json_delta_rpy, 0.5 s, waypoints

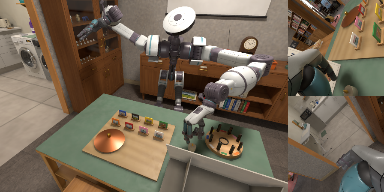R 489 -608 462, 86 -35 -37, -49 -78 -40, 119, tips 21 -14 152, 30 130 154, 6 130 155. L 911 132 75, 32 14 -94, -56 82 -7, 32, tips 21 -22 153, 22 -94 155, 9 -55 93. Base. Camera 1464 -15 648, -83 -16 -53, -19 98 0

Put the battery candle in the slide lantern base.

{"right": {"position": {"x": 0.6, "y": 0.0, "z": -0.1}}, "left": {"position": {"x": 0.2, "y": -0.7, "z": -47.2}, "grip": 0.18, "thumb": {"thumb_x": 0.0, "thumb_y": -7.0, "thumb_z": 0.0}, "index": {"index_x": 1.1, "index_y": 8.0, "index_z": 0.0}, "middle": {"middle_x": 0.0, "middle_y": 0.0, "middle_z": 0.1}}, "base": {"forward": 0.1, "left": -0.1, "turn_left": 0.0}}
